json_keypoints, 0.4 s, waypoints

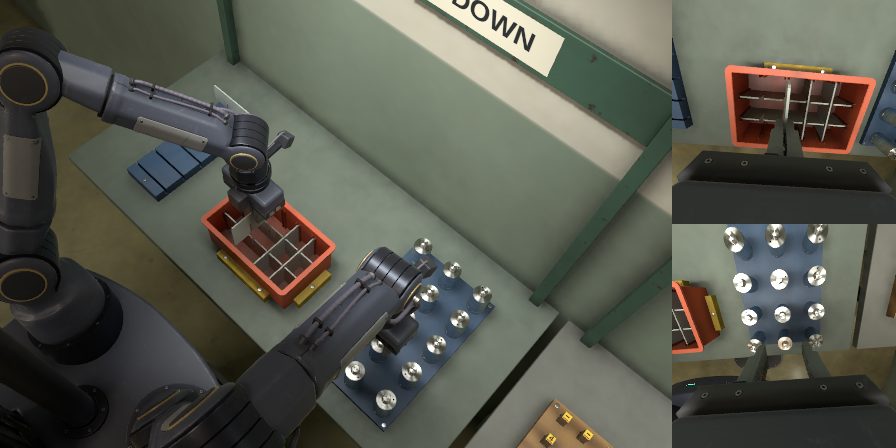R 378 -293 181, 0 0 -100, 0 -100 0, 50. L 417 30 134, 0 0 -100, -1 -100 0, 2. Base. Camera 79 -458 1138, 37 32 -87, 69 -72 3
{"right": {"points": [377.4, -293.6, 300.9, 377.6, -258.3, 181.0, 377.6, -328.4, 180.8]}, "left": {"points": [417.3, 29.9, 254.0, 417.1, 19.1, 134.0, 417.3, 41.2, 134.0]}, "base": [0.0, 0.0, 0.000]}

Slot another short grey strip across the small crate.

{"right": {"points": [377.6, -293.8, 300.8, 377.8, -258.5, 180.9, 377.8, -328.6, 180.7]}, "left": {"points": [418.1, 30.3, 220.0, 418.0, 20.5, 100.0, 418.1, 40.6, 100.1]}, "base": [0.0, 0.1, 0.000]}
